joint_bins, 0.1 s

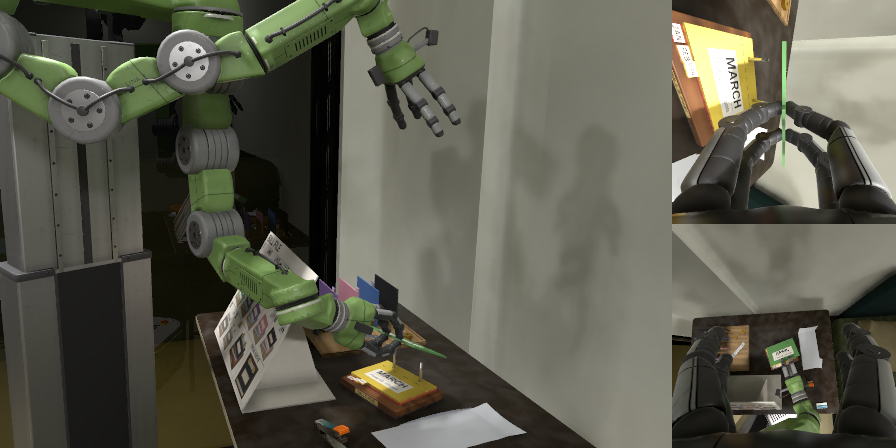R joints -56 57 48 17 151 107 -127, 465 405 563, 23 50 -83, 87 -48 -5, 126, tips 18 -74 147, 18 74 147, -18 74 147, -18 -74 147. L joints -9 -5 2 87 83 105 61, 429 372 144, 14 88 -45, 9 45 89, 0, tips 18 6 146, 18 -7 146, -18 -6 146, -18 7 145. Torso joints 816. Base. Camera 1063 -484 578, -66 72 -20, 73 68 2

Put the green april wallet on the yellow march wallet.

128 128 128 128 128 128 128 255 128 128 128 128 128 128 128 128 128 128 128 128 118 138 119 105 110 138 146 0 128 128 128 128 128 128 128 128 128 128 128 128 128 128 128 128
